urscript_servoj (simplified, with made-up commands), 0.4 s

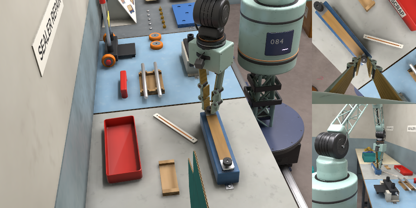R joints 36 42 112 0 26 -168, 611 -419 896, -1 0 -100, -74 -67 0, 25. Torso joints 158. Camera 1639 -638 1684, -80 3 -59, 9 99 -8
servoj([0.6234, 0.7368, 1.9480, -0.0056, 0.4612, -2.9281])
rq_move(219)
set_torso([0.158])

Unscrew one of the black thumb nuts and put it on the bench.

servoj([0.6247, 0.7321, 1.9510, 0.0025, 0.4553, -2.9366])
rq_move(203)
